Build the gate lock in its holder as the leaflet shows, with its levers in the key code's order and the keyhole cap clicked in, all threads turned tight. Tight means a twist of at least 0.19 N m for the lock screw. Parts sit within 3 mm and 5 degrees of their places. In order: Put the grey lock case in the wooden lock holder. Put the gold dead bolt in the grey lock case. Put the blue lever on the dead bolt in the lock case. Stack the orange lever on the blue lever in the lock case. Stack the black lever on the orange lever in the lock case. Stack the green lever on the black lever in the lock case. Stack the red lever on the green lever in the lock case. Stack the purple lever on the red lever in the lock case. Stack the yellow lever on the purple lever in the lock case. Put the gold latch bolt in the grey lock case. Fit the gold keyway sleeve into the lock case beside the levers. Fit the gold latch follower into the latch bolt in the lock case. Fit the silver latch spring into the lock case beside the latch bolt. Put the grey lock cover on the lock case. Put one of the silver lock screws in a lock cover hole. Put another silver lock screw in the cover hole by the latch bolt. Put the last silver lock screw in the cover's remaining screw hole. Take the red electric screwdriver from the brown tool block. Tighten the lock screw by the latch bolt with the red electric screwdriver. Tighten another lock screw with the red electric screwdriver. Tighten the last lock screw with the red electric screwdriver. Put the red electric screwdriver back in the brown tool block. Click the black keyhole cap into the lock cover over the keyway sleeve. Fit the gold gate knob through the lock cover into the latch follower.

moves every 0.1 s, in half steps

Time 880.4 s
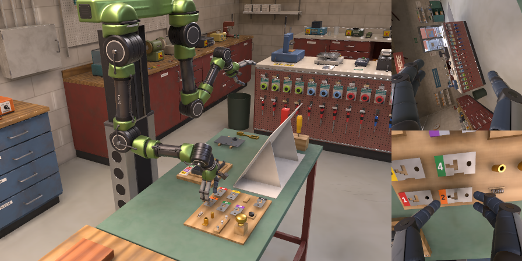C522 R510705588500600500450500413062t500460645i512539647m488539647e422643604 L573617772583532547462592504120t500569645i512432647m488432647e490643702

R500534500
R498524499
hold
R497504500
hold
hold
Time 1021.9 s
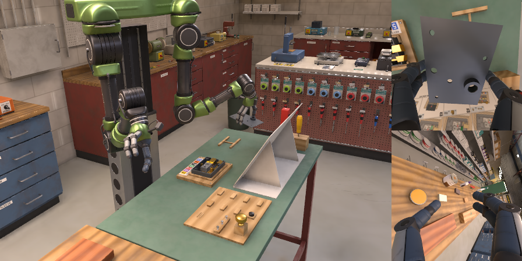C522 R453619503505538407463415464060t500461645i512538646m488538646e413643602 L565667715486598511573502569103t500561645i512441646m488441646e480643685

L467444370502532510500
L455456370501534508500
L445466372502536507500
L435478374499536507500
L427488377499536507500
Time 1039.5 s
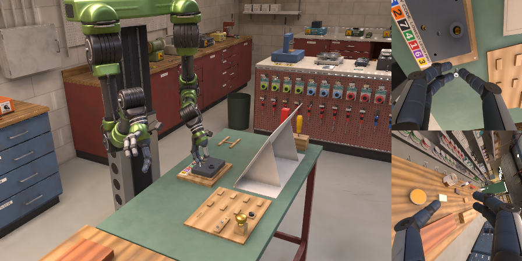C522 R452619503505537407463415464060t500461645i512538646m488538646e413643602 L500690641502600500562499421009t500512645i512483646m488488647e486628738

L464528602499536504500
L475538571500524503500
L485536538
L493528517502506501500
L497518503
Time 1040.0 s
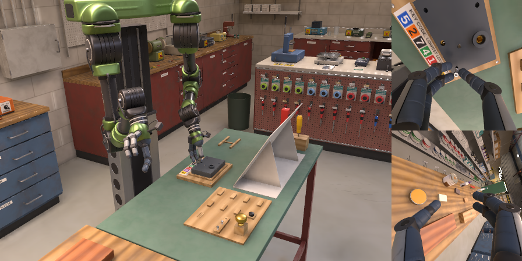C522 R452619503505538407463415463060t500461645i512538646m488538646e413643602 L496696653500600500550500414009t500512645i512483646m488488647e490617751

L497514500
hold
L497504500
hold
hold
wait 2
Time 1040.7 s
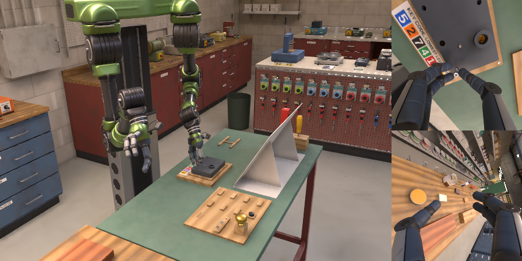C522 R452619503505538407463415463060t500461645i512538646m488538646e413643602 L496697653500600500550500413009t500512645i512483646m488488647e490618751

hold
hold
hold
L498500499
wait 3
L497502500
L496504499
hold
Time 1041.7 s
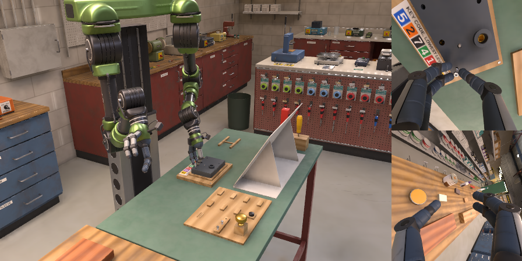C522 R452619503505538407463415463060t500461645i512538646m488538646e413643602 L495698652500600500550500413009t500512645i512483646m488488647e491618750

hold
hold
hold
hold
L498504499
L498508499
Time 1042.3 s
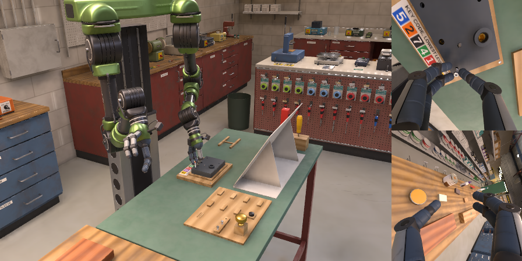C522 R452619503505538407463415463060t500461645i512538646m488538646e413643602 L495698652500600500550500413009t500512645i512483646m488488647e492618750

L498512499
L497514500
L499514502
L499516502
hold
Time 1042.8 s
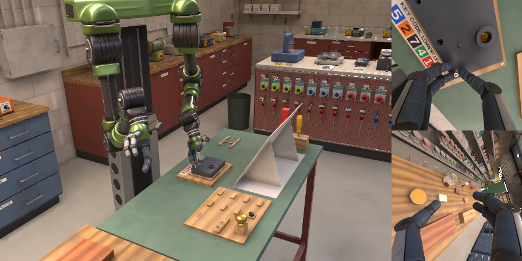C522 R452619503505538407463415463060t500461645i512538646m488538646e413643602 L495701652500600500550500413009t500512645i512483646m488488647e492619749

hold
hold
hold
hold
Lt500501500m500499500
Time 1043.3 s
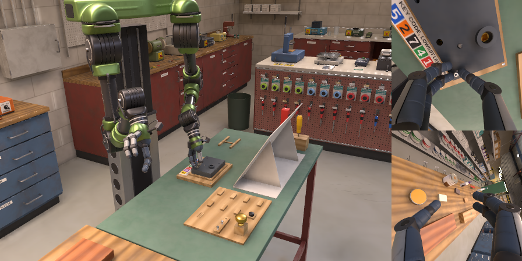C522 R452619503505538407463415463060t500461645i512538646m488538646e413643602 L495702652500600500550500413009t500512645i512483646m488488647e492619749

hold
hold
Lt500501500m500499500
Lt500501500
Lm500499500
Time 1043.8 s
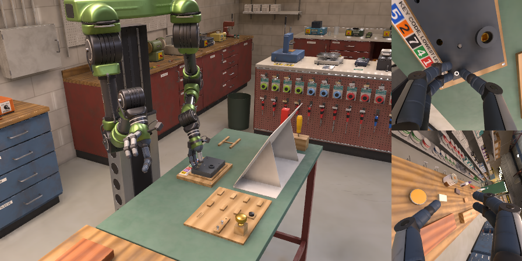C522 R452619503505538407463415463060t500461645i512538646m488538646e413643602 L495702652500600500550500413012t500514646i512483646m488487647e492619749

Lt500501500m500499500
Lt500501500m500499500
Lt500501500m500499500
Lt500501500m500499500
Lt500501500m500499500
Lm500499500
Lm500499500
Lm500499500
L500490500m500499500
L500474500
L499458502
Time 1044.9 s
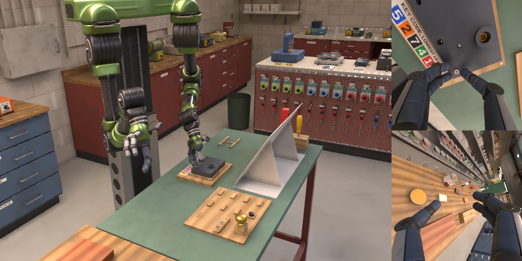C522 R452619503505538407463415463060t500461645i512538646m488538646e413643602 L495699652500600500550500414015t500515646i512483646m488484647e491619749

L499452502
L497458500
L497472500
hold
hold
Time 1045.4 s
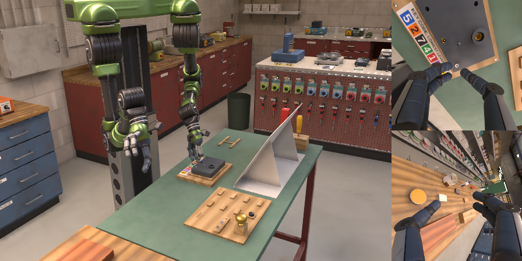C522 R452619503505538407463415463060t500461645i512538646m488538646e413643602 L495693652500600500550500413015t500515646i512483646m488484647e492618751

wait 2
Lt500509500i500493500m500492500
Lt500518500i500485500m500487500
Lt500524500i500480501m500480500
Lt500521501i500476501m500475500
Lt500526500i500476501m500476501
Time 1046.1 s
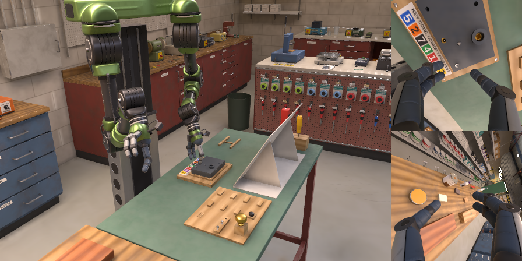C522 R452619503505538407463415463060t500461645i512538646m488538646e413643602 L495693652500600500550500413049t500535646i512468647m488469647e492618751

Lt500529499i500472499m500474499
Lt500529499i500470499m500469499
Lt500518500
hold
Lt500504499
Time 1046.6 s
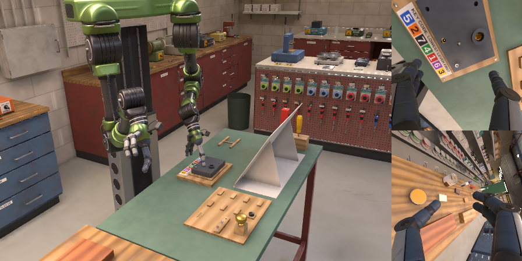C522 R452619503505538407463415463060t500461645i512538646m488538646e413643602 L495693652500600500550500413126t500572646i512427647m488427647e492618751

L502500491500498500500t500492499i500509500m500509500
L505498476500492500500t500490499i500512500m500512500
L514498448501484498500t500489499i500511499m500511499
L520496419504474498500t500489499i500510499m500510499
L526496395505468497500t500488500i500511500m500511500
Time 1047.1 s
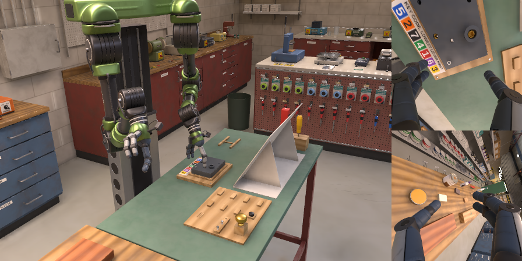C522 R452619503505537407463415464060t500461645i512538646m488538646e413643602 L497693645501600501556500417103t500560645i512440647m488440647e489623744

L530496378505462497500t500487500i500512500m500512500
L530498369505460497500t500487500i500512500m500512500
L532500366504460495500t500488500i500512500m500512500
L530500366502462494500t500488500i500512500m500512500
L531502368501462493500t500488500i500512500m500512500
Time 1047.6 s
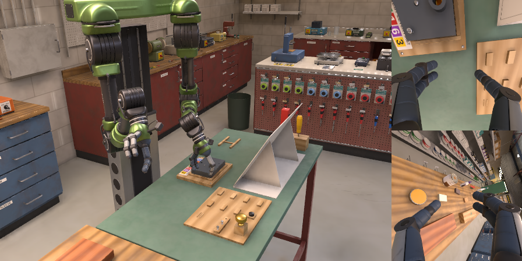C522 R452619503505538407463415463060t500461645i512538646m488538646e413643601 L503693619502600504576501435066t500541645i512458647m488458647e487639714

L531504368501462493500t500488500i500512500m500512500
L530506366498462493500t500488500i500512500m500512500
L530506366497462495500t500488500i500512500m500512500
L528508368497462495500t500488500i500512500m500512500
L530506369495462496500t500495500i500511500m500511500
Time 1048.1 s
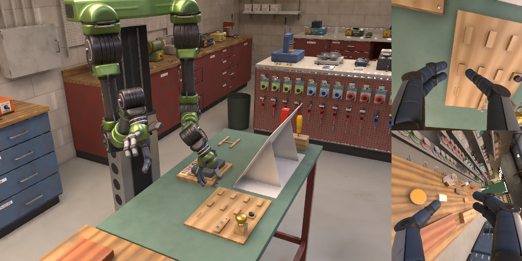C522 R452619503505538407463415463060t500461645i512538646m488538646e413643602 L510695592505600505591498458030t500523645i512476647m488476647e487644683

L530506369494462498500t500495500i500505500m500505500
L531504370493462499500t500499500i500501500m500501500
L533504369493462502500t500495499i500502499m500502499
L531502370493462505500t500499500i500502500m500502500
L530500375492462506500t500497499i500503499m500503499
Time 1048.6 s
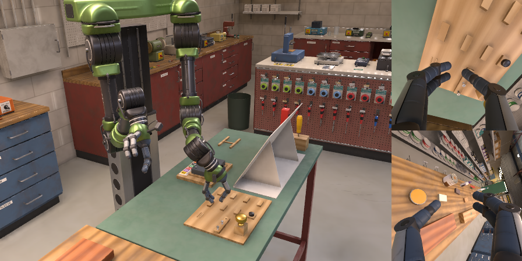C522 R452619503505538407463415463060t500461645i512538646m488538646e413643602 L516697564503600503599497484019t500518645i512482646m488482646e490637652

L526508398493468505500t500495499i500505499m500505499
L517522432495478503500t500501500i500501500m500501500
L509528465t500502501i500499501
L503526487i500498501m500498501
L501518498
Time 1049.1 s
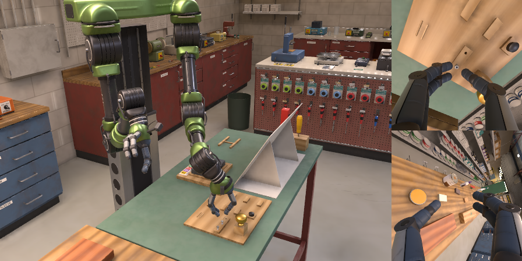C522 R452619502505538407463415463060t500461645i512538646m488538646e413643602 L520701550500600501600500499017t500518645i512484647m488484646e493628634

L500514503
L500508503
hold
hold
hold
